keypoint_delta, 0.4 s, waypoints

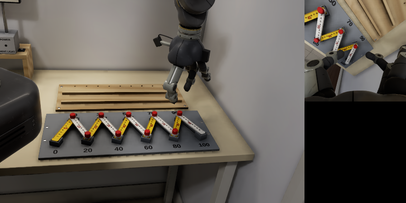R 127 421 789, 3 100 5, 54 -6 84, 61, tips 0 -44 168, 30 124 157, 0 41 169, -30 122 160. Camera 520, 5 50 86, 100 -10 0

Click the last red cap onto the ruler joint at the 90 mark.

R459430484499498498494503490t500501499i500501499m500500500r500504497
